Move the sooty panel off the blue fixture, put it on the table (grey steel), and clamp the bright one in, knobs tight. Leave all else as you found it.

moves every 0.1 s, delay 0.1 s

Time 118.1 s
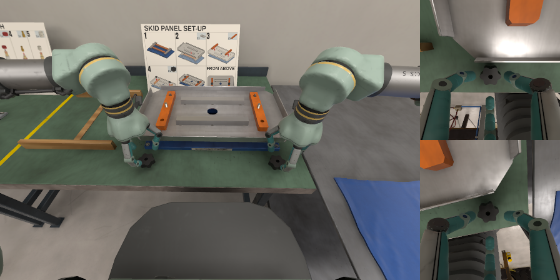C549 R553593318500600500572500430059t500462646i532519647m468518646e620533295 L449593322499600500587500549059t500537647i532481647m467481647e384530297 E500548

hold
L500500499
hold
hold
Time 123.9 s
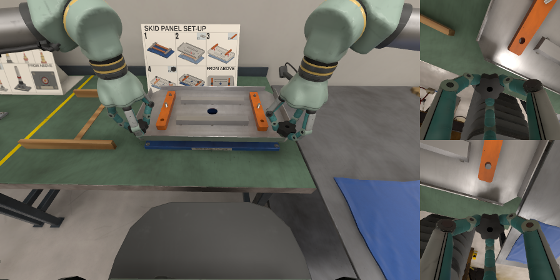C549 R551574328500600500598500479033t500475645i521512646m478512645e614520296 L451574330501600500549500587033t500524646i522487646m479487646e388520297 E500548

R494496538500458500500 L508497537500425500500
R494496537500457500500 L508497537500424500500
R494496537501457500500 L508496537500424500500
R493496538501458500500 L508496537500424501500
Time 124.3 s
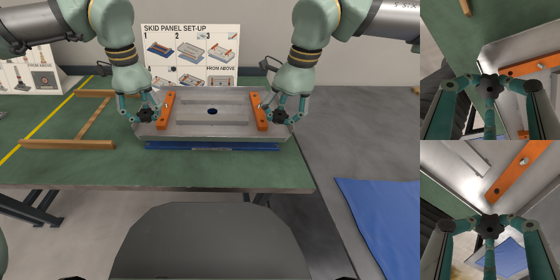C549 R549574340500600499597500523033t500475645i521512646m478512645e608518300 L453574342501600500471501596033t500524646i522487646m478487646e394522302 E500548

R494497538501458500500 L507497538500424501500
R494497538500458500500 L507497538500424500500
R494497538500458500500 L507497538500425500500
R493496538500457500500 L508496537501425500500
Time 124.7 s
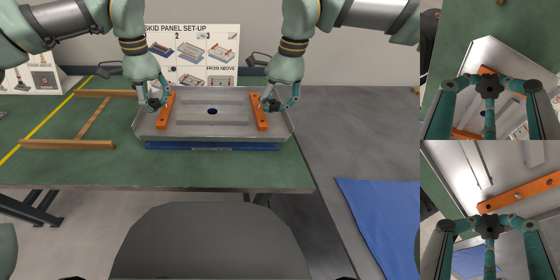C549 R547573353500600500577500564033t500475645i521512646m478512645e600516305 L456573354500600499410501544033t500524646i522487646m478488646e401524308 E500548

R493496538501457500500 L508497537501425500500
R494497537501458500500 L508498536500426500500
R495503531501464500500 L506503531500435500500
R496509524501471500500 L505509524500448500500
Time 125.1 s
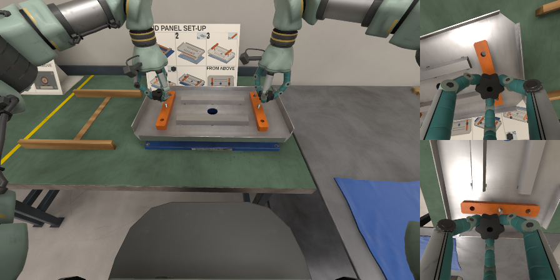C549 R545572365500600500542500591033t500475645i521512646m478512645e591515309 L458572366501600500406500466033t500524646i521487646m478488646e410526313 E500548

R497514515501482500500 L503513515501467500500
R499515507 L502515507
R499511502 L500511502501493500500
L500506499
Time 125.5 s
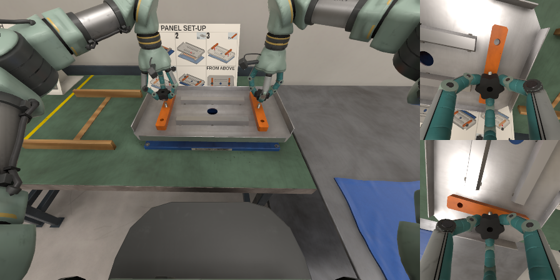C549 R544576370500600500523500597033t500475645i521512646m478512645e586518312 L459576371501600500424500435033t500524646i521487646m479488646e415529316 E500548

hold
R500499498 L500499498
hold
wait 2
Li470520480
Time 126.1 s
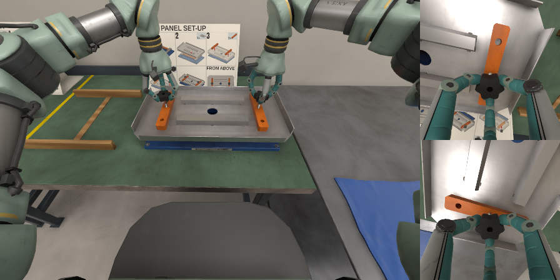C549 R544578370500600500522500597033t500475645i521512646m478512645e586519313 L459578371501600500425501434033t500524646i522488646m479488646e415531316 E500548

R500499498
R500501499 L500500498
R500503499 L500502498
R500506499 L499505498
R500508498 L499507498
R500508498 L499507499
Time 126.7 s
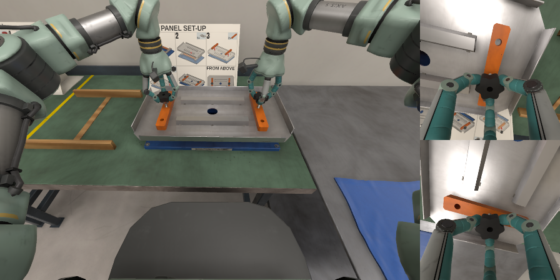C549 R544579370500600500522500597033t500475645i521512646m478512645e586519313 L459579371501600500425501434033t500524646i522488646m479488646e415531316 E500548

R500506498 L500506499
R500503499500499500500
hold
L500499498
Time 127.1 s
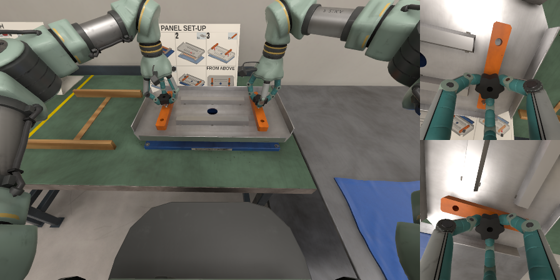C549 R544582370500600500522500598033t500475645i521512646m478512645e587521313 L459581371501600500425501434033t500524646i522488646m479488646e414533316 E500548

R500498498
hold
hold
R500501499500524500500 L500502498500524500500
R500504499500548500500 L500504499500548500500
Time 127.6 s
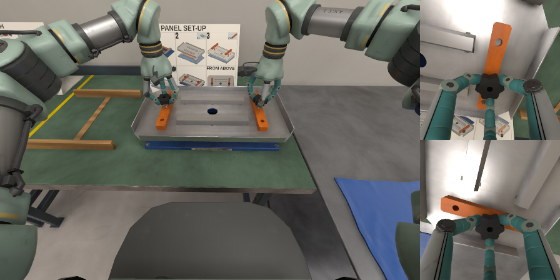C549 R544582370500600500521500598033t500475645i521512646m478512645e587521313 L459581371501600500425501434033t500524646i522488646m479488646e414533316 E500548

R500505499500568500500 L500504499500568500500
R500503498500576500500 L500502499500576500500
R500500498501579500500 L500500498501579500500
R500500498501580500500 L500500498501580500500
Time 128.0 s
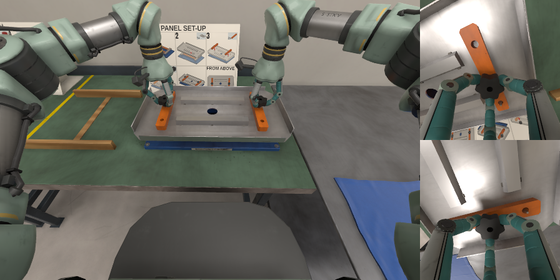C549 R544583370500600500572500570033t500475645i521512646m478512645e587522314 L459583371501600500401500486033t500524646i521487646m478488646e414531316 E500548

R500500498500580500500 L500500498500580500500
R500500498500580500500 L500500498500580500500i471521480
R500500498500580500500 L500500498500580500500
R500500498501581500500 L500500498500580500500
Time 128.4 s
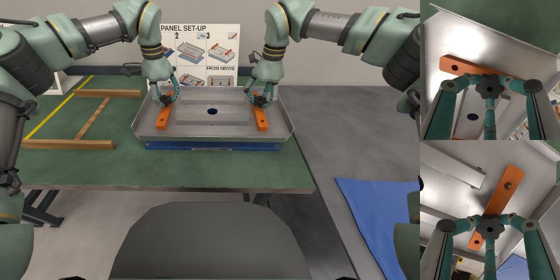C549 R544583370500600500598500481033t500475645i521512646m479513645e587524314 L459583371500600500432500573033t500524646i521488646m478488646e414528316 E500548

R500500498501581500500 L500500498500580500500
R500500499501581500500 L500500498500580500500
R500500499500580500500 L499500498500580500500
R500500499500580501500 L499500498500580500500
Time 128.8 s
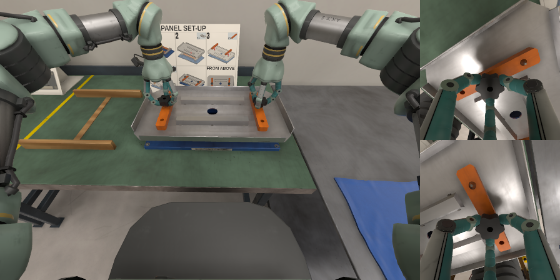C549 R544583370500600501549500413033t500475645i522512646m479512645e588526314 L459583371500600500511500599033t500525646i522488646m479488646e415526315 E500548

R500500499500580501500e499514505 L499500498501581500500
R500500498500580500500 L499500498501581500500
R500500498500580500500 L499500499500581500500
R500500498500581500500 L500500499500580500500
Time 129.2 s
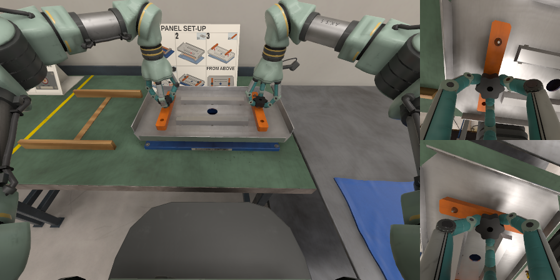C549 R544583370500600500467500406033t500475645i521512645m479512645e589529315 L459583371501600500583499556033t500525646i522488646m479488646e415524314 E500548

R500500498500581500500 L500500499500580501500
R500500499500581500500 L500500499501580500500
R500500499500580500500 L500500498501580500500
R500500499500580500500 L500500498501580500500m530519480
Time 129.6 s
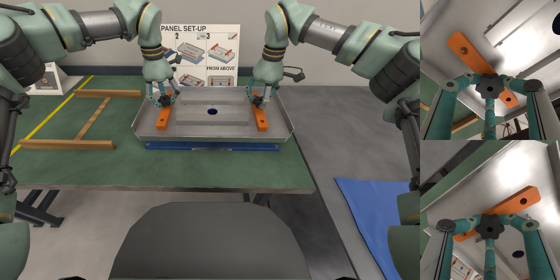C549 R544583370500600500407500464033t500475645i521512645m479512645e589532316 L459583371501600500597500474033t500525646i522488646m479488646e416522314 E500548

R500500498500580500500 L500500499500580501500
R500501498501577500500t500518492i476486487m524486486 L500500499500577501500t500480491i477516486m523515486
R500501498501561500500t500506498i491495497m509495497 L500500498500561500500t500493498i491506497m508506497
R500501498500541500500t500499500i501500500m499500500 L500500498500541500500t500501500i501500500m500499500
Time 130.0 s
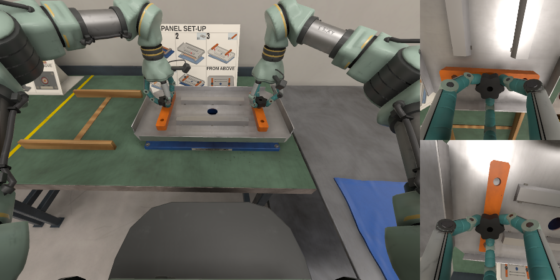C549 R544583370501600500411500546033t500475645i522512646m479513645e589535317 L459583371500600500545500411034t500525646i522488646m479488646e417521314 E500548

Rt500498500i502501500m498501500 Lt500502500i502499500m499499500
R500501499500509500500t500497500i502501500m498501500 Lt500503500i503499500m498499500
Rt500496500i503502500m497501500 Lt500504500i503499500m497499500
Rt500491500i507504500m493503500 Lt500509500i507496500m492496500
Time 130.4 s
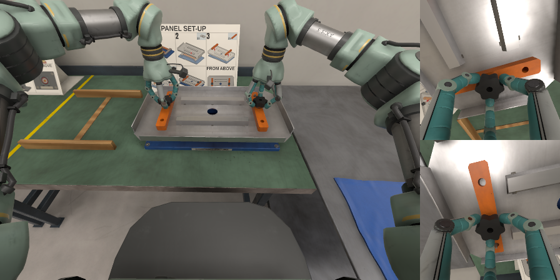C549 R544584370501600500426500567039t500473645i524513646m476514646e589537317 L459583371500600500521500402039t500527646i524486646m477486646e417520314 E500548

Rt500493501 L500498499501501500500t500507500m492496500
Rm495503501 Lm495497500
hold
R499498498500496500500 L500498499500496500500
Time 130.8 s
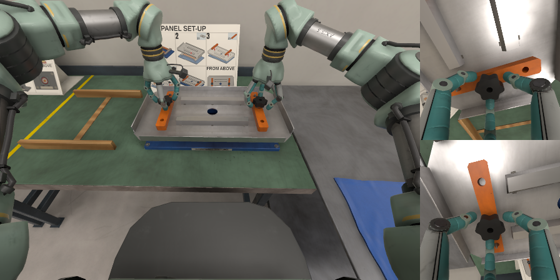C549 R544584370501600500426500568054t500464646i531517646m470517646e589537317 L459584371500600500520500402055t500535646i531482646m469482646e416520314 E500548

R500497498500476500500 L500497499500476500500
R500495499500453500500 L500496499500453500500
R500495499499434500500 L500496499500434500500
R500496499500425500500 L500497499500425500500
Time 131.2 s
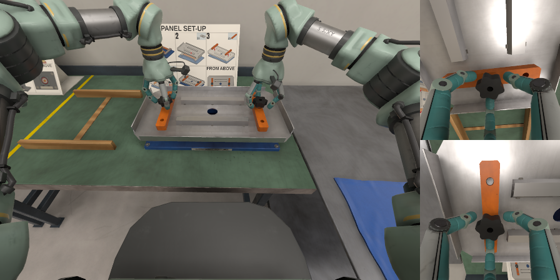C549 R544583370500600500410500544055t500464646i531517646m469518647e589536317 L459583371500600500546500411055t500535646i531482646m469482646e417520314 E500548

R500498499499422500500 L500498498500421500500
R500498499500421500500 L500499498500420500500e502509504
R500499499500420500500 L500499498500420500500
R500498498500420500500 L500499499500420500500
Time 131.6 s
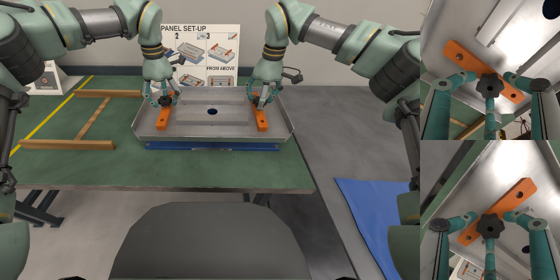C549 R544583370500600500407500464055t500464646i531517646m469518647e589532316 L459582371500600500597500475055t500535646i531482646m469482646e417521314 E500548

R500499498500420500500 L500499499500420500500
R500498499500420500500 L500499499500420500500
R500499499500420500500e496495500 L500499498500420500500
R500499499500420500500 L500499498500420500500
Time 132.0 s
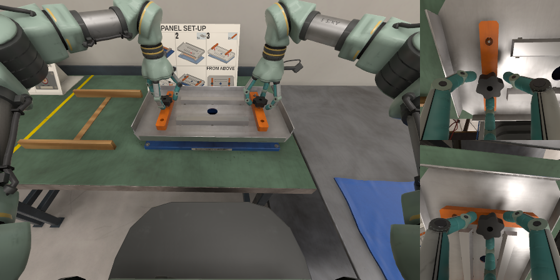C549 R544583370500600500467500406055t500464646i531517646m469518647e588528315 L459583371500600500582500557055t500535646i531482646m469482646e416523315 E500548

R500498498500420500500 L500499498500420500500
R500498498500420500500 L500499498500420501500
R500498498500420500500 L500499499500420501500
R500499499500420500500 L500499499500420501500
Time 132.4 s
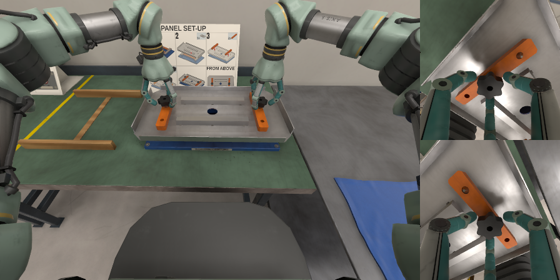C549 R544583370500600500550500413055t500464646i531517646m469518647e588526315 L459583371500600500511500599055t500535646i531482646m469482646e416525315 E500548

R500499499500420500500 L500499499501419500500
R500499499500420500500 L500499498501419500500e501511504
R500499498500420500500 L500499498501420500500
R500499498500420500500 L500498498500420500500
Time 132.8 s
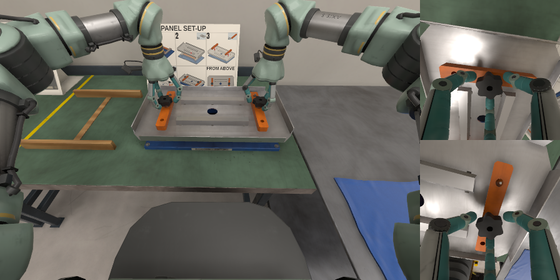C549 R544583370500600500598500481055t500464646i531517646m469518647e587524314 L459583371500600500431500573055t500535646i531482646m469482646e415527315 E500548

R500498499500419500500 L500498499500420500500
R500498499500419500500 L500499499500420500500
R500499499500420500500 L500499499500420500500
R500499499500423500500t500504501i497499501m504498500 L500499498500423500500t500497500i497502500m503502500
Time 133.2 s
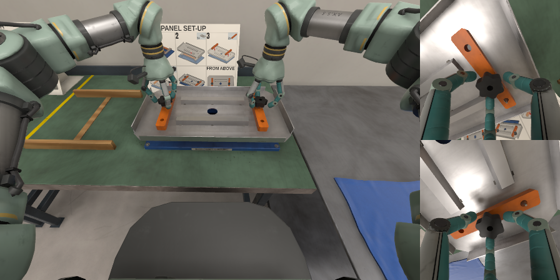C549 R544583370500600500578500563055t500464646i531517646m469518647e587522314 L459582371500600500400500495055t500535646i531482646m469482646e415529316 E500548

R500499498500440500500t500511501i490495501m511494500 L500499498500439500500t500489500i490506500m510506500
R500498498500460500500t500512500m511494500 L500499499500460500500
R500498498500479500500t500505500m507496500 L500499499500479500500t500490500i490506500m509505500
Rt500507497i491495496m509495496 Lt500496498i494503497m507504497
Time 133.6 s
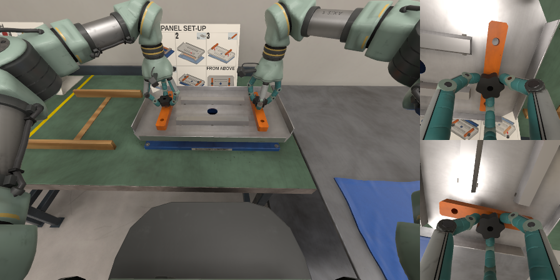C549 R544583370500600500527500596039t500473647i525514648m476514648e587521313 L459583371500600500422499438039t500528647i524486647m476486647e415532317 E500548

R500499499t500517492i479487488m521488488 Lt500486493i481510489m519511489
Rt500519491i477486486m524486486 Lt500477487i470516480m529517480
Rt500519491i477486486m523487486 L500498498t500476488m529517481
Rt500521489i475485484m526486484 Lt500477488m527516482
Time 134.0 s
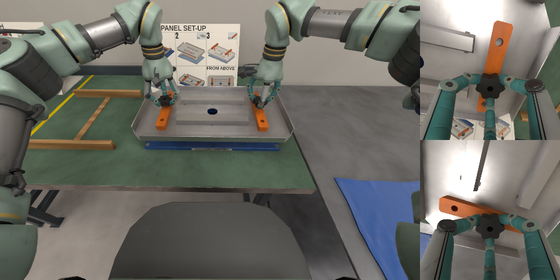C549 R544583370500600500522500598034t500475646i522513646m478512646e587521313 L459583371500600499425499434034t500526645i522488645m479488645e415532317 E500548

Rt500523488i472483482m528484481
Rt500524487i471483480m530483480 Lt500478489
R500496498 L500496498m527517482
Ri471483481 L500495498
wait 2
R500496498501524500500 L500495497501524500500
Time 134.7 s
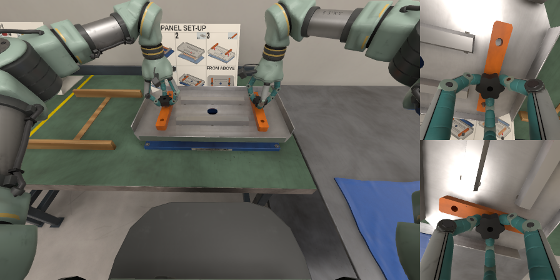C549 R544583370500600500522500598034t500475645i522513646m479512646e587521313 L459583371500600499425499434034t500525645i522488645m479488645e415532316 E500548

R500496498501548500500 L500495497501548500500
R500496498501568500500 L500495497500568500500
R500496498500576500500e497508504 L500495498500576500500
R500496498500579500500e497509505 L500495498500578500500
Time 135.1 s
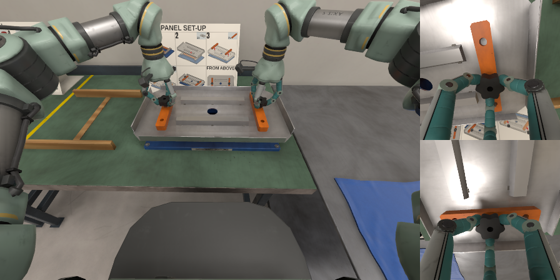C549 R544583370500600500556500583034t500475645i522513646m479512646e587521313 L459583371500600500406500466034t500525645i522488645m479488645e414531316 E500548

R500496498500580500500 L500495498500580500500
R500496498501580500500 L500495498500580500500
R500496498501580500500 L500495498500580500500e506496501
R500496498501580500500 L500495498500580500500
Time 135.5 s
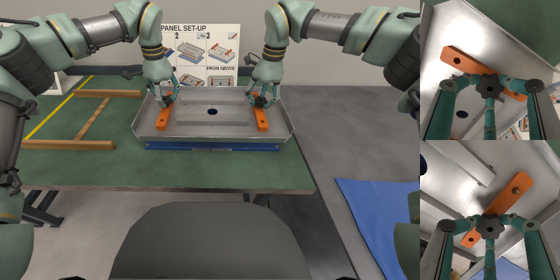C549 R544583370500600500600500502034t500475645i522513646m479512646e588523313 L459583370500600500418500557034t500525645i522488645m479488645e415528315 E500548

R501496498501581500500 L500495498500580500500
R500496498500581500500 L500495498500580500500
R500496498500581500500 L500495498500581500500
R500496498500580500500 L500495498500581500500
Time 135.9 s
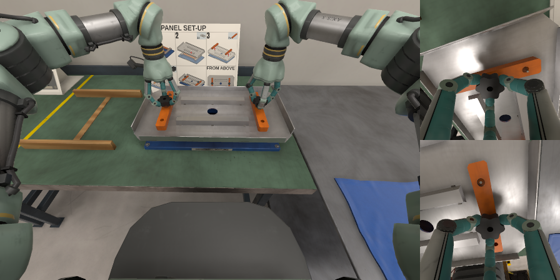C549 R544583370500600500567500426034t500475645i522513646m479512646e588525314 L459583370500600500489500599034t500525645i522488645m479488645e415526315 E500548

R501496498501580500500t500523488i472482481 L500495498500581500500
R500496498501580500500 L500495498500580500500
R500496498501580500500 L500495498500580500500
R500496498500580500500 L500495498500580500500
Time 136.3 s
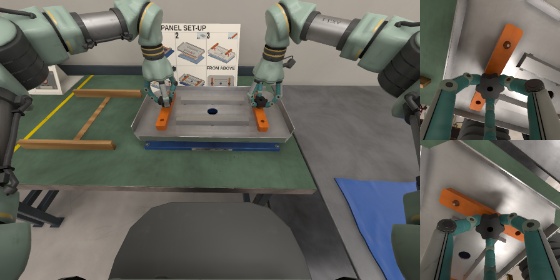C549 R544583370500600500487500401034t500475645i522513646m479512646e589527314 L459583370499600500569501573034t500525645i522488645m479488645e416524314 E500548

R500496498500580500500e496512505 L500495498500580500500i473516483m527518482
R500496498500581500500 L500495498500580500500
R500496498500581500500 L500495498500580500500
R500496498500581500500 L501495498500581500500
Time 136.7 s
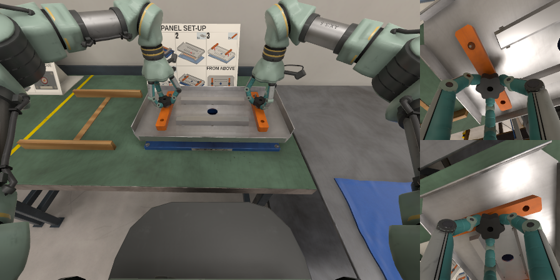C549 R544583370500600500416500445034t500475645i522513646m479513646e589531315 L459583370499600500600501496034t500525645i522488645m478488645e416522314 E500548

R500496498500580500500 L500495498500581500500
R500496498501580500500 L500495498500581500500
R500496498501577500500t500518492i477486487m523487487 L500495498500577500500t500483492i479513488m521514487
R500496498501560500500t500506498i492495497m508495497 L500495498500560500500t500494498i492505497m508505497
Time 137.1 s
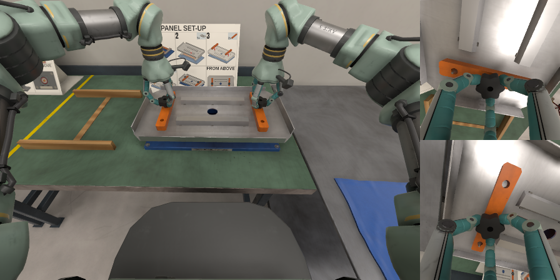C549 R544584370500600500401500517034t500475645i522512646m479513645e589534316 L459583371500600500569500428034t500525645i521488645m478488645e416521313 E500548

R500496498500540500500t500499500i500501500m499500500 L500495498500540500500t500501500i501500500m499500500
R500496498500521500500t500498500i501501500m498501500 L500496497500521500500t500502500i502499500m498499500
Rt500498500i502502500m498501500 Lt500502500i502499500m498498500
Rt500497499i503502499m497502499 Lt500503500i503498500m498498500
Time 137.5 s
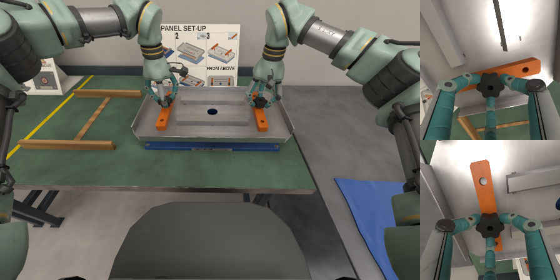C549 R544583370500600500425500566039t500472646i525514646m477514646e589536316 L459582371500600501522501402039t500528645i524486646m475487646e417520313 E500548

Rt500492500i506504500m493504500 L500500498t500507500i507497500m494495500
Rm491504500 L500500499t500506500i508496500
Rt500495501m494503501 Lt500504501i506497501
Lt500502501i502499501
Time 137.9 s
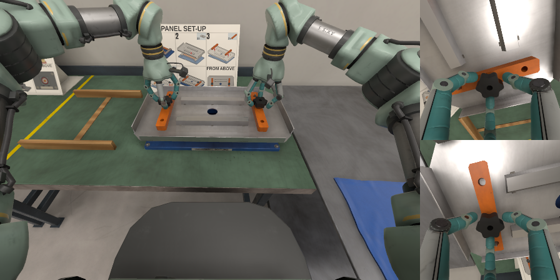C549 R544583370500600500426500568053t500465646i530517646m470518646e589536317 L459583371500600500520500402053t500534645i530483646m470483646e417520314 E500548

R500499498
Rm501499500 L499500498
L499501499m500500501
hold
hold
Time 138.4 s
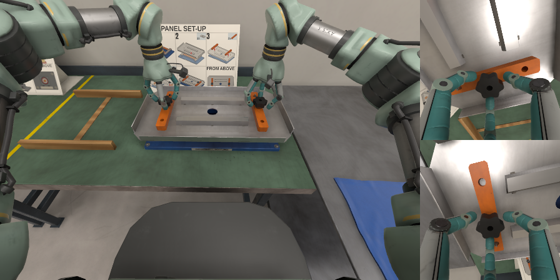C549 R544583370500600500426500567055t500464647i531517646m469518647e589536317 L459583371500600500520500402056t500535646i531482647m469482646e417520314 E500548

hold
hold
R500498499500477500500 L500498498500476500500
R500498499500453500500 L500498498500452500500
R500498499500432500500 L500499498500432500500
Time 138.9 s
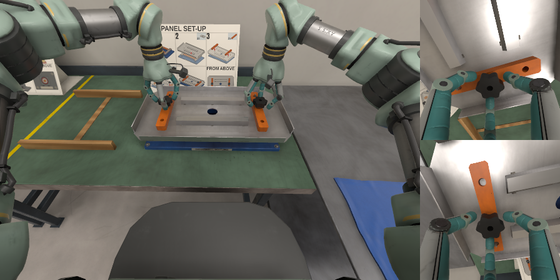C549 R544583370500600500426500567055t500464647i531518646m469518647e589536317 L459583371500600500521500402055t500535646i531482647m469482647e417520314 E500548

R500499498500424500500 L500499498500424500500
R500499498500421500500 L500499498500422500500
R500499498500420500500 L500499499500421500500
R500499499500420500500 L500499499500420500500
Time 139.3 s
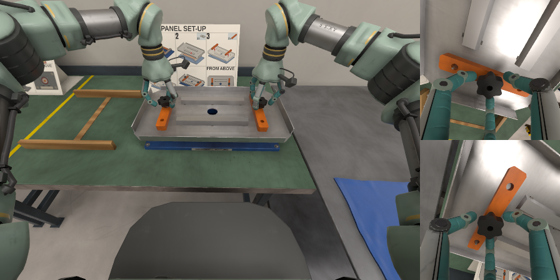C549 R544583370500600500400500505055t500464647i531518646m469518647e589532316 L459583371500600500578500437055t500535646i531482647m469482647e417521314 E500548

R500498499500420500500 L500499499500420500500e502510504
R499498499500420499500 L500499498501420500500
R499498499500420499500 L500499498501420500500
R500498498500420499500 L500498498500420500500
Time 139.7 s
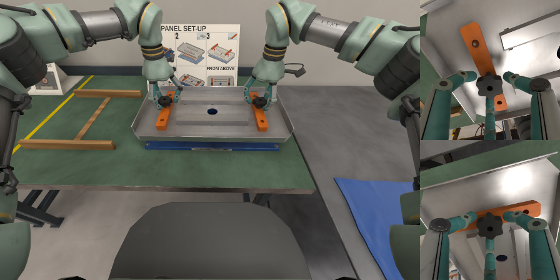C549 R544583370500600500439500421055t500464647i531518646m469518647e589529315 L459583371500600500596500528055t500535646i531482647m469482647e416523314 E500548

R500499498499420500500 L500498498500420500500
R500498498500420500500 L500499499500420500500
R500499499500420500500 L500499499500420501500
R500499499500420500500 L500499499500419500500
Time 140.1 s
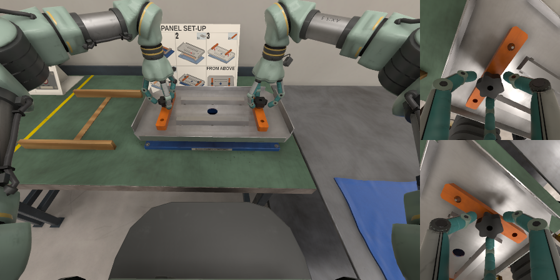C549 R544583370500600500520500402055t500464647i531518646m469518647e588526315 L459583371500600500542500591055t500535646i531482647m469482647e415525315 E500548

R500499499500420500500 L500499499500419500500
R500498499500420500500 L500499498500420500500
R500498498500420500500 L500499498500420500500
R500498498500420500500 L500499498500420501500
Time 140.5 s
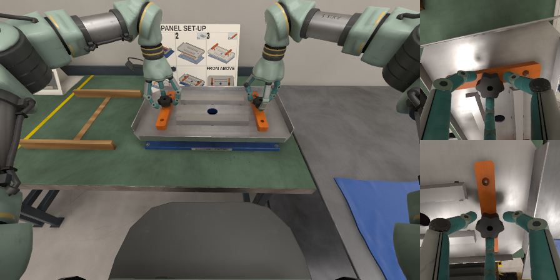C549 R544583370500600500587500451055t500464647i531518646m469518647e588524314 L459583371500600500458500591055t500535646i531482647m469482647e415526315 E500548

R500499498500420500500 L500498498500420500500
R500499499500420500500 L500499499500420500500e502513504
R500499499499420499500 L500499499501420500500
R500499499500420499500 L499499499500420500500
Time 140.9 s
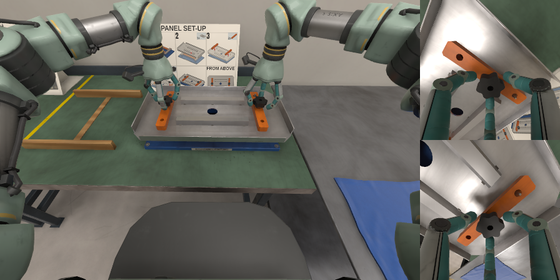C549 R544583370500600500594500534055t500464647i531518646m469518647e587522314 L459583371500600500404500527055t500535646i531482647m469482647e415529316 E500548

R500498499500423500500t500504500i497498500m504498500 L499498498500423500500t500496500i496502500m504502500
R500498498500439500500t500512500i490494500m511494500 L499499498500439500500t500488500i489506500m511506500
R500498498500460500500t500512500 L500498498500460500500i489506500m511506500
R500499498500479500500t500508500i493496500m507496500 L500499499500479500500t500497500i498501499m502501499
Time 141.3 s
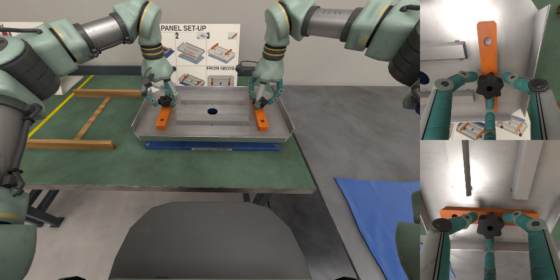C549 R544582370500600500539500592047t500469647i528516646m472516647e587520313 L459583371500600500414500449048t500531647i528484647m472484647e414532316 E500548

Rt500507496i489494495m511493494 L500499499t500494496i488507493m512507493
Rt500517491i477487487m523487486 Lt500484491i476514485m524514485
R500499499t500524486i469482479m532482478 Lt500476487i469518480m531518480
Rm530484481 Lt500478489i470516482m529516482
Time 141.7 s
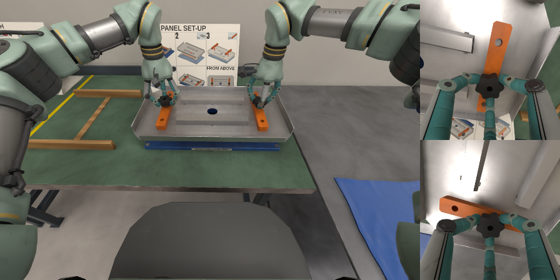C549 R544583370500600500522500598036t500474646i523513646m477513646e587520313 L459583371500600500425500434036t500526645i523487645m478487645e414533317 E500548

Rt500522488i472484481 Li471515483m527516483
Rt500522489i472484482
hold
Ri473483482 L500496498
R500497498500500500500 L500495498
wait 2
R500497498500524500500 L500495498500524500500
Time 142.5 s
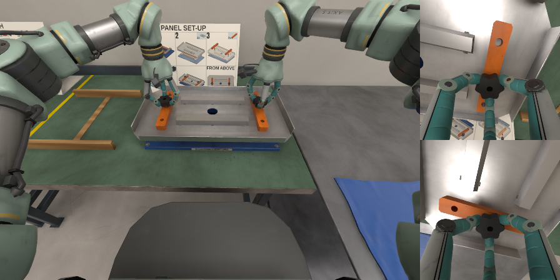C549 R544583370500600500522500598034t500475645i522513645m477512645e587520313 L459583371500600500425500434034t500525644i523488645m479487645e414533316 E500548

R500497498500548500500m530486481e498508504 L500495498500548500500
R500497498501568500500 L500495498500568500500
R500497498501576500500 L500495497500576500500
R500497498501579500500 L500495497501578500500m526517484
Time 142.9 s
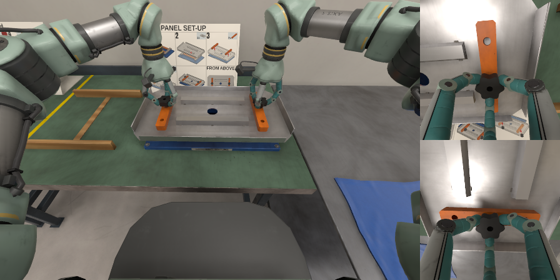C549 R544583370500600500548500588034t500475645i522513645m478512645e587521313 L459583371500600499410500457034t500525644i523488645m479487645e414531316 E500548

R500497498501580500500 L500495497500579500500
R500497498500580500500 L500495498500580500500
R501497498500580500500 L500495498500580500500
R501497498501580500500 L500495498500581500500
